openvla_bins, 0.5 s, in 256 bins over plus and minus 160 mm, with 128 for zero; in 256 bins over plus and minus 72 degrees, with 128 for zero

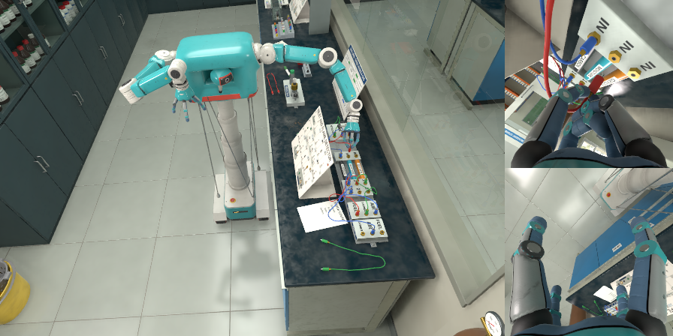R -301 -278 1545, 9 66 74, 100 -8 -4, 126, tips 0 -73 123, 72 0 123, 0 72 123, -72 0 123. L 524 -118 1743, -8 99 6, 18 -5 98, 0, tips 0 -17 96, 7 0 124, 0 17 68, -8 0 124. Base. Camera 2226, -8 -66 -74

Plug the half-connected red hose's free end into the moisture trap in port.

128 128 128 128 128 128 255 128 128 128 128 128 128 128 128 128 128 128 128 128 135 135 128 128 128 0 128 128 128 128 128 128 128 128 128 128 128 128 128 128 128
